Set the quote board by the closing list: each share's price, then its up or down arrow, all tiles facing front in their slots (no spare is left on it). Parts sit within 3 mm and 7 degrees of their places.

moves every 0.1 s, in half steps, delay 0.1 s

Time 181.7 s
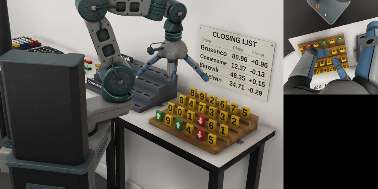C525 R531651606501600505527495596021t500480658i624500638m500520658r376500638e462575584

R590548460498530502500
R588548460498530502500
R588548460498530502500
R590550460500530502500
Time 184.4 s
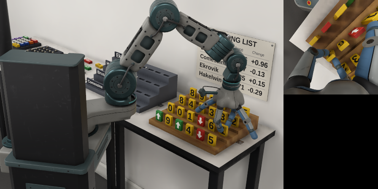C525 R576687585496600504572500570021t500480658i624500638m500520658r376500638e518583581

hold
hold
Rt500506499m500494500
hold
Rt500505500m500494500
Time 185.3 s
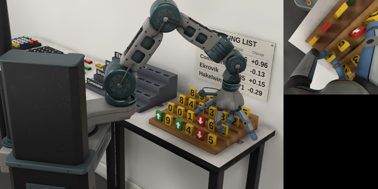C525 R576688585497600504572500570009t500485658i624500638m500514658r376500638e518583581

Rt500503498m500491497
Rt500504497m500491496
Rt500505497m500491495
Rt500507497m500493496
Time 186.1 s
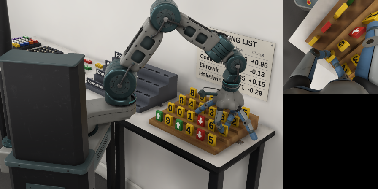C525 R576688585496600504572500570008t500486658i624500638m500512658r376500638e518583581

R498448500
R496432503
R483422516
R465422531
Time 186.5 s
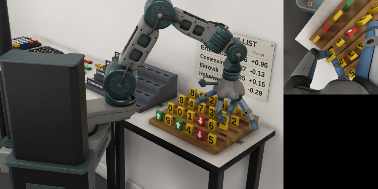C525 R576676586497600504572499570008t500486657i624500638m500513658r376500638e514580581

R443442552
R428470567
R419492575
R417504576
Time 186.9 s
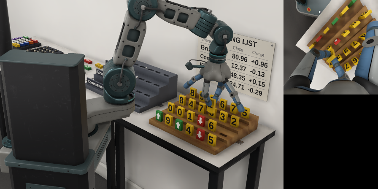C525 R563666597497600504572499570008t500486657i624500638m500513658r376500638e500575586

R417512574
R419514575
R419512575
R417512576
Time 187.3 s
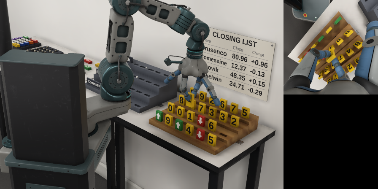C525 R545668613497600504572499570008t500486657i624500638m500513658r376500638e486573593

R417512574500500502500
R419512573
R419512575
R417512576
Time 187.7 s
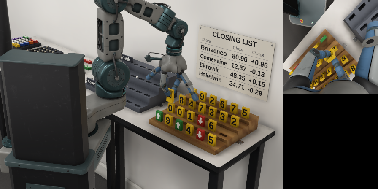C525 R527671629497600504572500569008t500486657i624500638m500513658r376500638e474572597

R417512576
R419512575
R419512575
R417512574
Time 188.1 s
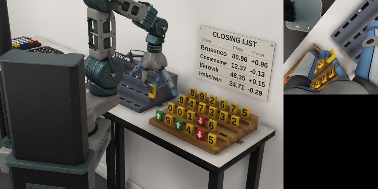C525 R510673645497600504572500569008t500486657i624500638m500513658r376500638e465572602

R417512574
R419512575
R419512575
R419512575
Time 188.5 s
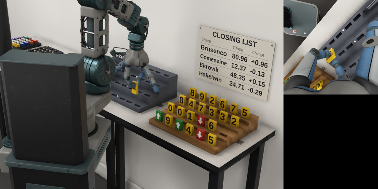C525 R492676661496600503572500569008t500486657i624500638m500513658r376500638e460572608

R417512576
R419514573
R424514568
R431514563
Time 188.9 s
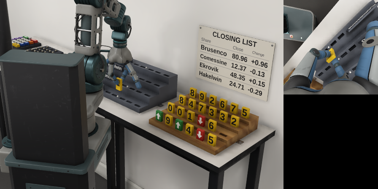C525 R474679677496600503572500569008t500486657i624500638m500513658r376500638e455573618

R445516552
R460518536
R479520518
R493520507
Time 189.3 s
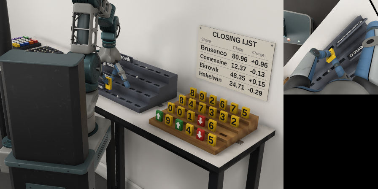C525 R463683687496600503572500569008t500486657i624500638m500513658r376500638e451575627

hold
R500504500
hold
hold
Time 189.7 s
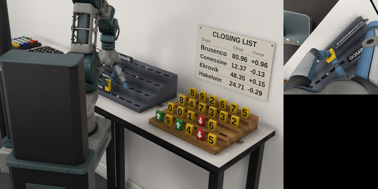C525 R463685687496600504572500570008t500486657i624500638m500513658r376500638e451576629

hold
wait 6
R502506500502500498500
R502512500
R500514498
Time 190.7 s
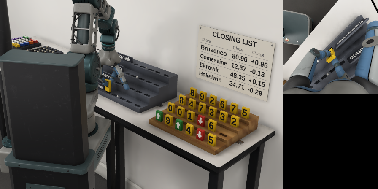C525 R463686687497600505572499569008t500486657i624500638m500513658r376500638e451576629

R500516500
R500518500
R500518500
hold
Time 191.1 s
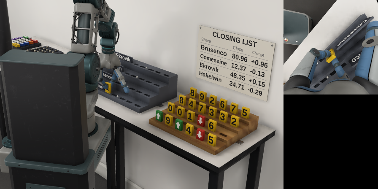C525 R463690687497600505572499570008t500486657i624500638m500513658r376500638e452577632

R500504500
hold
hold
Rt500501500m500499499
Rt500501500
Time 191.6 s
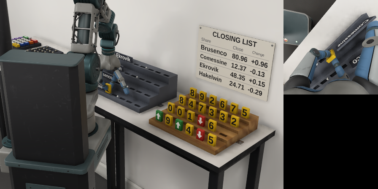C525 R463691687497600505572499570009t500486658i624500638m500513659r376500638e452577632

R500502500t500499500m500501500
Rt500497500m500502500
Rt500495500m500505500
Rt500492499m500508499
Rt500497500m500505499
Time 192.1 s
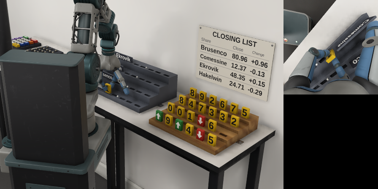C525 R463691687497600505572499570016t500482658i624500638m500517659r376500638e452577633

Rt500499500
R500496500
R502484500
R504472497
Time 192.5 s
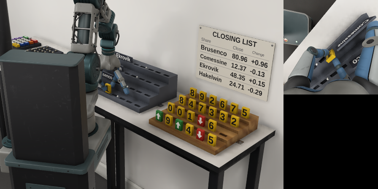C525 R463690687497600505572499570022t500480658i624500638m500520658r376500638e452577632

R516460487
R534456475
R561462457
R580474443
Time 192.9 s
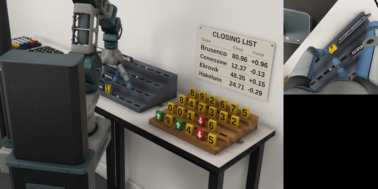C525 R468682683497600505572498570022t500480658i624500638m500520658r376500638e452575626

R589484435
R591492435
R589496435
R589496435
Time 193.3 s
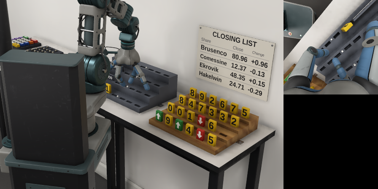C525 R487679670497600505572499570022t500480658i624500638m500520658r376500638e458573616

R589496433
R591496435
R591496435
R591496435
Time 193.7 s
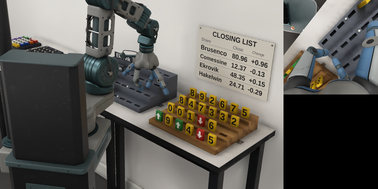C525 R507678656497600505572499570022t500480658i624500638m500520658r376500638e466573610

R589498435
R589498435
R591496435
R589496433
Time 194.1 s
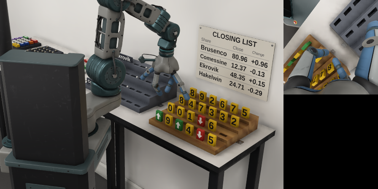C525 R526677642497600505572499570022t500480658i624500638m500520658r376500638e476573606

R589496435
R589496435498500500500
R591496435
R591496435
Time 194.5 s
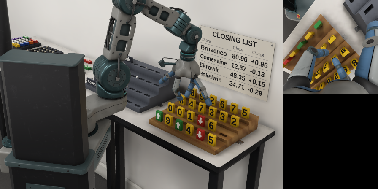C525 R546676628496600504572500570022t500480658i624500638m500520658r376500638e489574602

R589496435
R589496435
R589498435
R589498435
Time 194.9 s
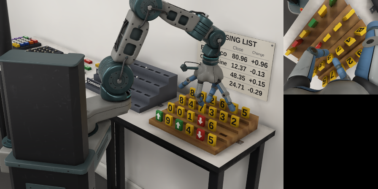C525 R565675614496600504572500570022t500480658i624500638m500520658r376500638e503578597

R589500435
R587504438
R571514449
R552526463
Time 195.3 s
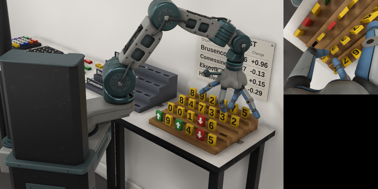C525 R584676601496600504572500570022t500480658i624500638m500520658r376500638e518584590

R527534480
R509534492
R500528500
R498522502
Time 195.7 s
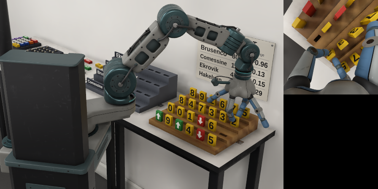C525 R589683597496600504572500570022t500480658i624500638m500520658r376500638e525589587

hold
R500504500
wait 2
Rt500507500m500494500
hold
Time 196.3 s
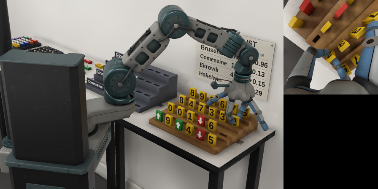C525 R589685597497600504572500570022t500480658i624500638m500520658r376500638e526590588

Rm500494500
Rm500495500
Rm500495500
Rt500501499m500493499
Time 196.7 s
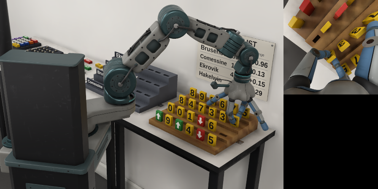C525 R589685597497600504572500570010t500486658i624500638m500515658r376500638e526590588

Rm500492498
Rt500503498m500491497
Rt500505497m500491495
Rt500506497m500493496
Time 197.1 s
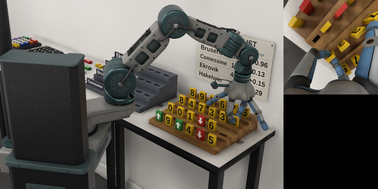C525 R589685597497600504572500570008t500484658i624500638m500512659r376500638e526590588

Rt500508497m500496497
hold
R498496500
R500484500
